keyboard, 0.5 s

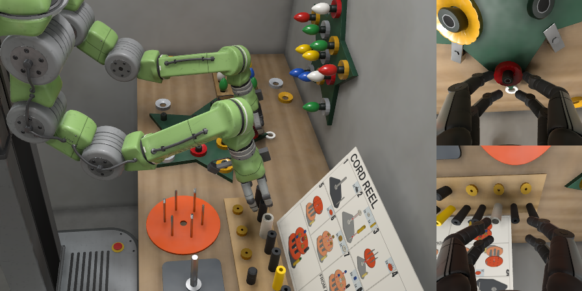R 150 907 832, 34 94 4, -12 0 99, 61, tips 18 -38 147, 18 38 147, -18 38 147, -18 -38 146. L 172 1002 1184, 34 94 -1, 4 0 100, 46, tips 18 29 147, 18 -33 147, -18 -19 145, -18 19 145. Base. Camera 1879, 4 67 74, 100 -6 0

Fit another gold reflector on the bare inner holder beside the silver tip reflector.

L> d12 r20 w16 q1 l4 z26 thumb 0 14 0 index 0 -14 0 middle 0 -21 2 ring 0 21 2
